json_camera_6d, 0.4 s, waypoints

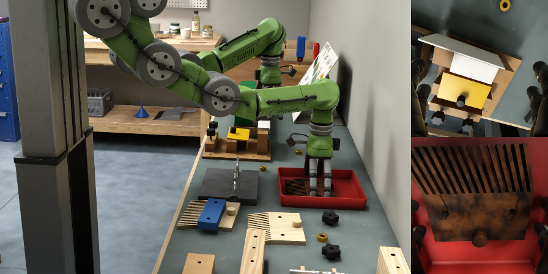R 305 130 1468, -1 95 33, 8 -32 94, 126, tips 18 -81 143, 18 80 142, -18 80 143, -18 -81 142. L 205 -90 1753, -1 95 32, 20 32 -93, 126, tips 18 74 147, 18 -74 147, -18 -74 147, -18 74 147. Base. Camera 620, 1 -95 -32
{"right": {"position": [0.305, 0.130, 1.468], "rotation": [-0.997, -0.034, 0.072, 0.079, -0.325, 0.942], "gripper": 0.126, "thumb": [0.018, -0.081, 0.143], "index": [0.018, 0.080, 0.142], "middle": [-0.018, 0.080, 0.143], "ring": [-0.018, -0.081, 0.142]}, "left": {"position": [0.205, -0.090, 1.753], "rotation": [0.979, -0.057, 0.193, 0.201, 0.318, -0.926], "gripper": 0.126, "thumb": [0.018, 0.074, 0.147], "index": [0.018, -0.074, 0.147], "middle": [-0.018, -0.074, 0.147], "ring": [-0.018, 0.074, 0.147]}, "base": [0.000, 0.000, 0.000]}

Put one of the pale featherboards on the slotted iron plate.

{"right": {"position": [0.302, 0.070, 1.443], "rotation": [-0.997, -0.036, 0.071, 0.079, -0.323, 0.943], "gripper": 0.126, "thumb": [0.018, -0.081, 0.142], "index": [0.018, 0.081, 0.142], "middle": [-0.018, 0.081, 0.142], "ring": [-0.018, -0.081, 0.142]}, "left": {"position": [0.205, -0.090, 1.753], "rotation": [0.979, -0.057, 0.193, 0.201, 0.318, -0.926], "gripper": 0.126, "thumb": [0.018, 0.074, 0.147], "index": [0.018, -0.074, 0.147], "middle": [-0.018, -0.074, 0.147], "ring": [-0.018, 0.074, 0.147]}, "base": [0.000, 0.000, 0.000]}
